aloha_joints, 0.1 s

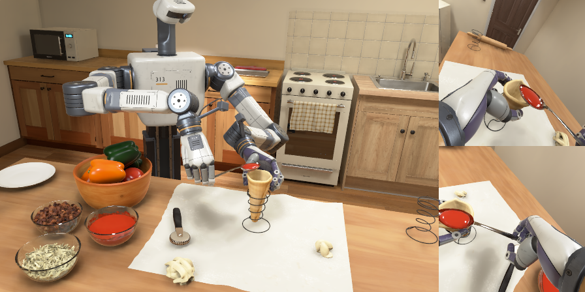R joints 93 21 -88 76 -111 71 -112, 679 -33 157, -9 19 -98, 99 -8 -11, 2, tips 18 34 106, 18 59 108, 6 44 75, -10 40 66, -22 39 60. L joints 44 28 -49 105 -7 -72 133, 687 116 136, 75 -51 -43, -56 -83 0, 59, tips 15 -10 124, 24 -83 126, 6 -83 125, -10 -41 63, -21 -39 57. Torso joints 714. Base. Camera 1497 -317 609, -87 33 -37, 34 94 3
[0.763, 0.492, -0.855, 1.841, -0.114, -1.257, 2.321, 0.61, 0.015, -0.010, 0.124, 0.024, -0.083, 0.126, 0.006, -0.083, 0.125, -0.010, -0.041, 0.063, -0.021, -0.039, 0.057, 1.632, 0.368, -1.540, 1.333, -1.931, 1.236, -1.963, 0.02, 0.018, 0.034, 0.106, 0.018, 0.059, 0.108, 0.006, 0.044, 0.075, -0.010, 0.040, 0.066, -0.022, 0.039, 0.060, 0.714, 0.000, 0.000, 0.000]

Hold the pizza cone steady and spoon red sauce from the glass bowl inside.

[0.762, 0.493, -0.855, 1.842, -0.114, -1.257, 2.321, 0.45, 0.016, -0.013, 0.124, 0.023, -0.081, 0.126, 0.006, -0.083, 0.125, -0.010, -0.041, 0.063, -0.021, -0.039, 0.057, 1.631, 0.364, -1.540, 1.331, -1.934, 1.233, -1.958, 0.02, 0.018, 0.034, 0.107, 0.019, 0.058, 0.106, 0.005, 0.044, 0.075, -0.010, 0.040, 0.066, -0.021, 0.039, 0.060, 0.714, 0.000, 0.000, 0.000]
